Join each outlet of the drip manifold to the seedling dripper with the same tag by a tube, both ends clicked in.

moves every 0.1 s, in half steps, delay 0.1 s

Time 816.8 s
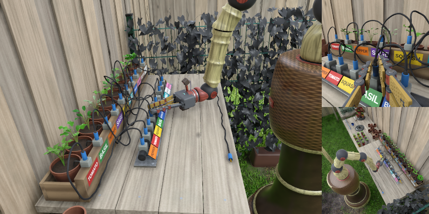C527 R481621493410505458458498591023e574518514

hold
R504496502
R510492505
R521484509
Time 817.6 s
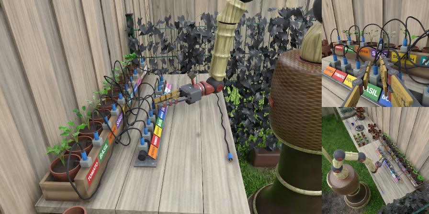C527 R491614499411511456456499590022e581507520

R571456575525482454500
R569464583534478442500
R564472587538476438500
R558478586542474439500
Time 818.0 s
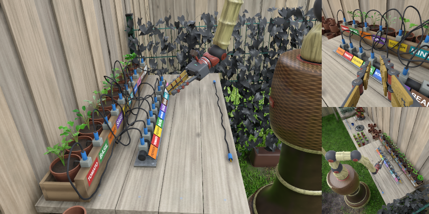C527 R506607515429551451443499582022e593477526

R556482586544476443500
R556482586544478449500
R558484588541478455500
R565490599539476461500
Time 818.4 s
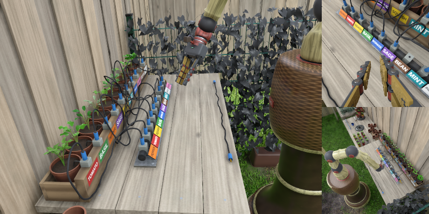C527 R518604533462584463430500572022e595459528

R571498611534476468500
R576510615528476476500
R578516616523478482500
R580520616521478485500
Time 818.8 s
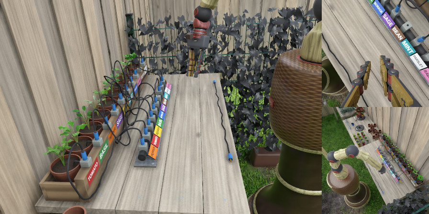C527 R533606556483596476420500559022e595456535

R578518618521478487500
R578520614519478487500
R575522611521478489500
R569528605523476490500
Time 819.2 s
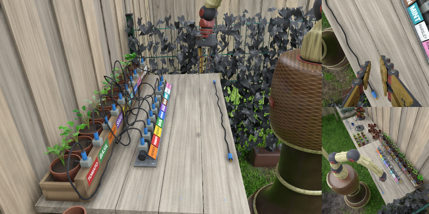C527 R549611580493599487411500546022e599459545

R566534597523476490500
R558540586521478491500
R551544574521480491500
R540542557519484493500
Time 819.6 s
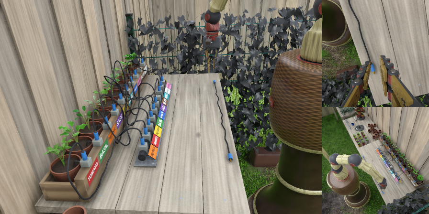C527 R561620598500600500405500532022e600465553

R527536542514488497500
R516524523508492499500
R507514509
R502504502
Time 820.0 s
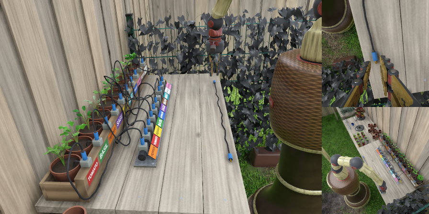C527 R565626605501600505403500526022e600469556

hold
R502496500502500500500
R502496498
hold
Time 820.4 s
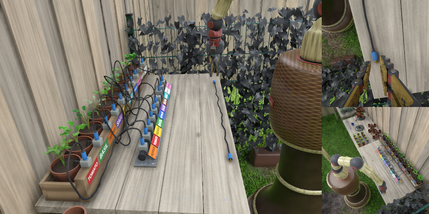C527 R565626605502600506403500526022e600469556

hold
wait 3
R501504490500492500500
R499514482500486500500
R500530474502480500500
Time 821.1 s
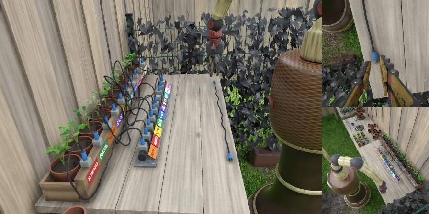C527 R565627604502600506403500522022e599470556

R500538472502480500500
R502536476500486500500
R501526488
R500516496500498500500
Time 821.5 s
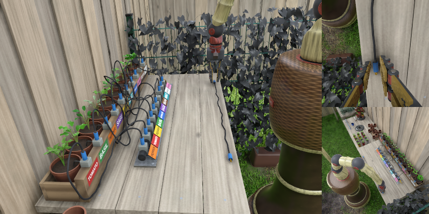C527 R565635599501600507401500511022e596474557

R502508496
hold
hold
R502500498500500500478
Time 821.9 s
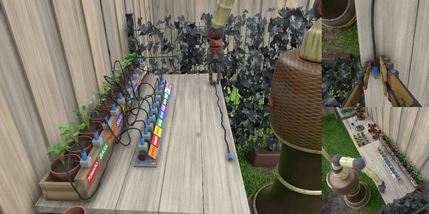C527 R564636599501600507401500511022e596475557

hold
hold
hold
hold
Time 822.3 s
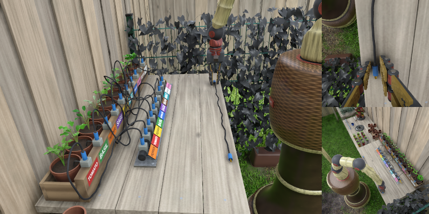C527 R564637599501600507401500510021e596475557

hold
hold
hold
hold
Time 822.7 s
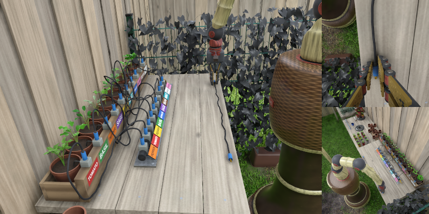C527 R564637599501600507401500510013e596475557

hold
R502498496
hold
R502492496
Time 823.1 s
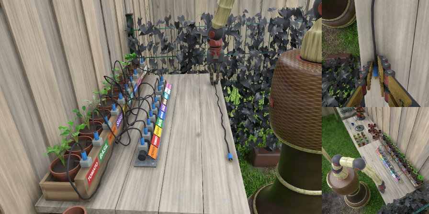C527 R564637599501600507401500511012e596475557

R502484498
R492466501498504502500
R482446503494512502500
R464428506486522503500
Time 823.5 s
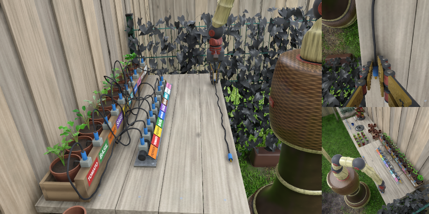C527 R563633599500600506401500513012e597471555

R445416508478532504500
R427408513473540508500
R417406514471548512500
R413408514469550514500
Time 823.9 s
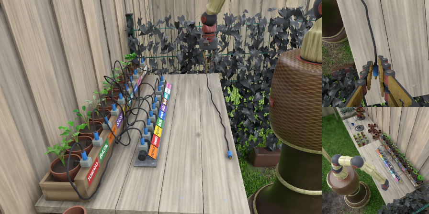C527 R551615601496600491407500536012e597466556

R413406514471550518500
R413408514472552522500
R411408516474552524500
R405418518476550526500
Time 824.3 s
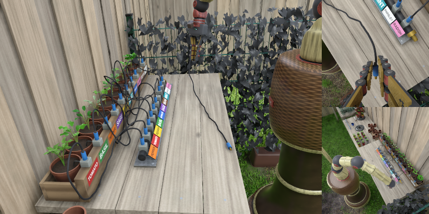C527 R532597605478594476426500568012e598464558

R398432519476548530500
R390450521475542536500
R384466522477534543500
R380480524477526549500
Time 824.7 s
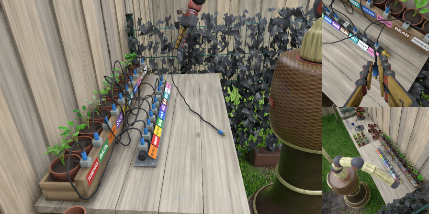C527 R510584609450582472451500587012e597468561

R378484524476522553500
R386494518478518557500
R405508510480518559500
R430530495480518559500
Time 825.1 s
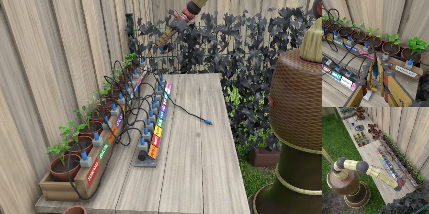C527 R485583613421553469463499593012e591485569

R455552483482518557500
R469564480485516551500
R471560484489514543500
R462546491494510530500
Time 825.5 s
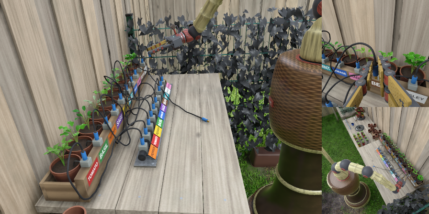C527 R475593611405517474473499596012e586509572

R452530499497506518500
R449514507
R455506507
R468500506500502500500
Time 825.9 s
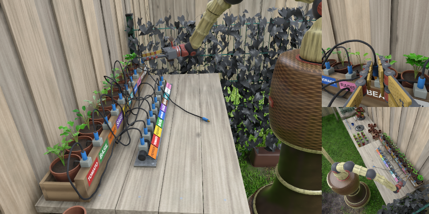C527 R464599611403505476476498597012e580521572

R482498503
R492496499
R498496498
hold
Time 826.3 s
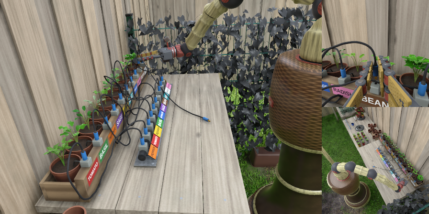C527 R460599612403505477477498597012e579523572

hold
R494500500
R488502501
R486508501
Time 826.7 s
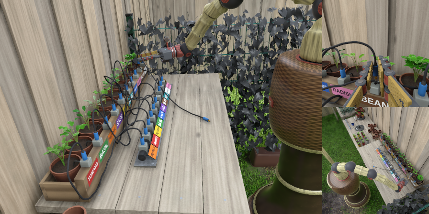C527 R459600613403505477477498597012e578525572

R492510501
R502508498
R514502495e504516498
R525498490e510508497
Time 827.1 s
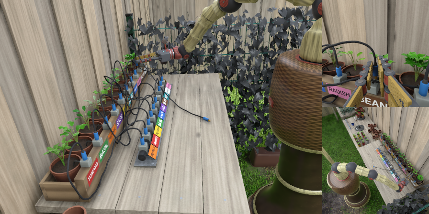C527 R458603613403505477477498597012e578528572

R535496486
R537496486
R535498488
R523488492
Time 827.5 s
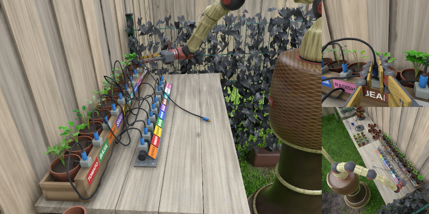C527 R465603611403505477477498597012e581524571

R508478497
R490478501
R476486504
R472492506
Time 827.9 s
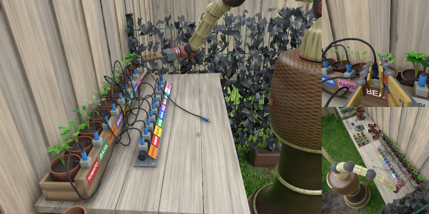C527 R465600611403505477477498597012e581523571

R476494506
hold
R498492498
hold
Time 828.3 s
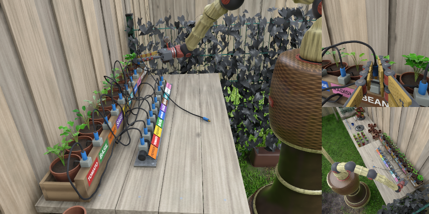C527 R460600612403505477477499597012e579524571

hold
hold
R508500499
R514502497500500502500
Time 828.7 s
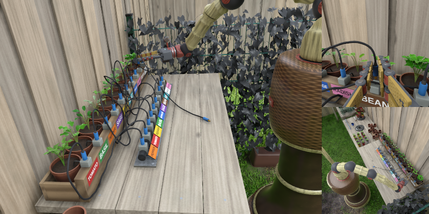C527 R460600612403505477477498597012e579524571

R516508497
R510510497
R500508498
R488504499
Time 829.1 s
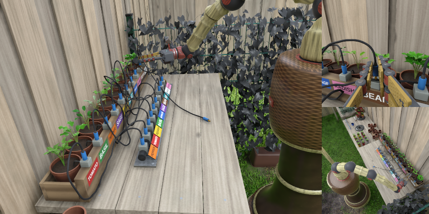C527 R462602612403504477477498597012e580527572

R480504499
R474502500
R478496501500502500500
R486496499
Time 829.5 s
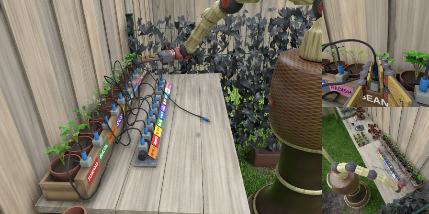C527 R457603613403505477477499597012e578530571

R502494496
R512492495
R520488495
R520484495
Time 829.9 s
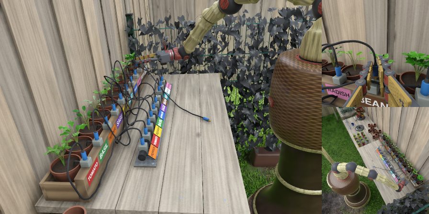C527 R458603613403505478478499597012e578528571

R516480497
R508482497
R502486498
hold
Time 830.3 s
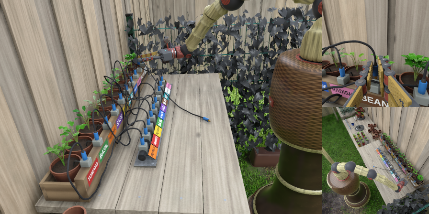C527 R460600612403505478477499597012e579525571

R502494498
hold
hold
R502494496
R502494496
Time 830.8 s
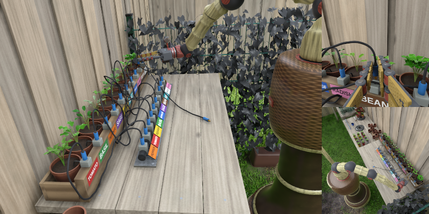C527 R460600613403505477477499597012e579525571

R502492494
hold
hold
R502496498
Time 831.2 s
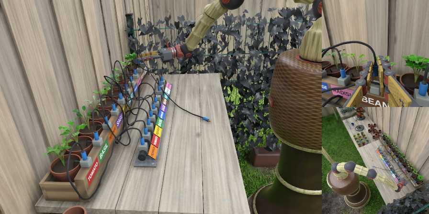C527 R460600612403505477477499597012e579524571

hold
R498498498
R492504495
R490508493
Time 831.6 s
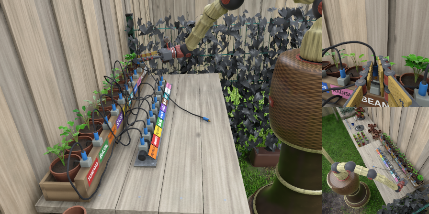C527 R459600612403505477477498597012e579525571

R496512494
R504508498
R512502501
R520496503
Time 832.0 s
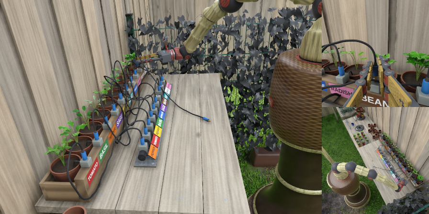C527 R459603612403505477477499597012e579528571

R530494504
R536496504
R538502505
R538506507
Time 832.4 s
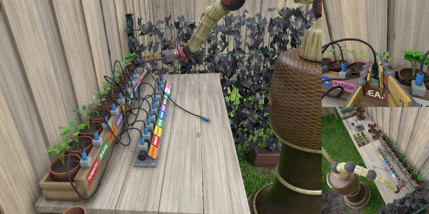C527 R466603614403505478478498597012e582525573

R538508507
R538504505
R536500504
R526496504
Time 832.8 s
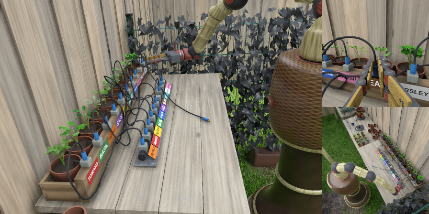C527 R473605615403505478478498597012e585525575

R512496499500498500500
R494496496
R478496493
R469496490
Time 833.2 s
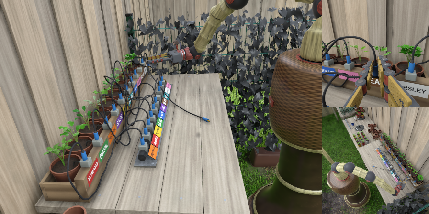C527 R472605615403505477477499597012e585526575

R467492488
R473484490
R486476493
R490470495
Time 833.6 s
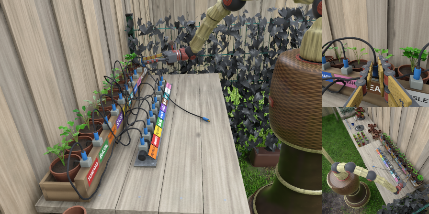C527 R466603614403505477477498597012e582525573

R484472493
R475478490
R473488490
R480494493
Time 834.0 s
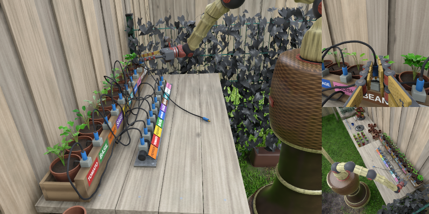C527 R462600612403505477477499597012e580524571

R492496495
hold
hold
hold
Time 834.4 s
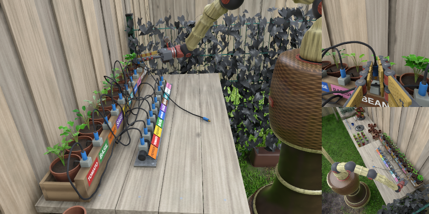C527 R460600612403505477477499597012e579524571

hold
R502500498
R502506498
R502512498
R500514496
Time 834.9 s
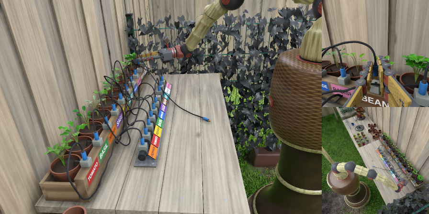C527 R460601612403505477477499597012e579526571

R502514496
R502514496
R504514496500502498500
R502516494
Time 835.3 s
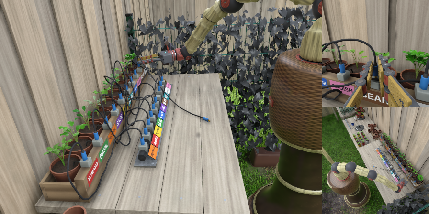C527 R460604612403504477477498597012e579529572

hold
hold
hold
hold
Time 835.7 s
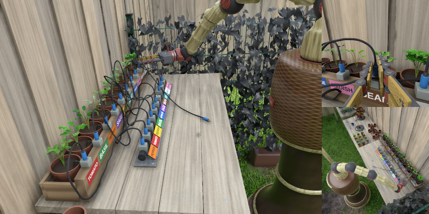C527 R460605612403504478477498597012e579530571

R504514494500500496500
R504520494500500494500
R505530492501500490500
R505540490501500488500
R507546490499500488500
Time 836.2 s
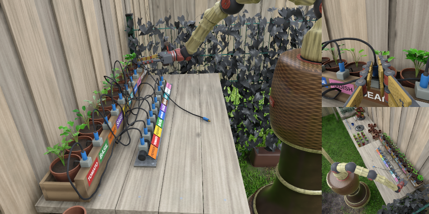C527 R460605612403506477477498597012e578530572

R507548488499500488500
R507548488
R507548488
hold
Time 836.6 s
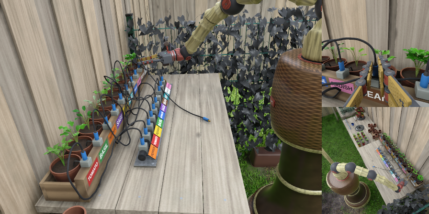C527 R460606612403506477477498597012e578531572

R509542489
R507524492499500492500
R504506496498500498500
R504496498
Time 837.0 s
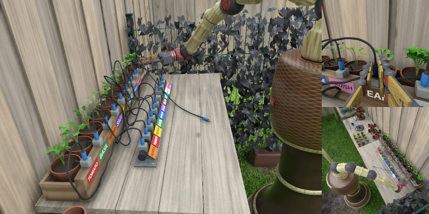C527 R460606612403506477477498597012e578531572

R504492498500502500500
R504494496
R504496496
hold
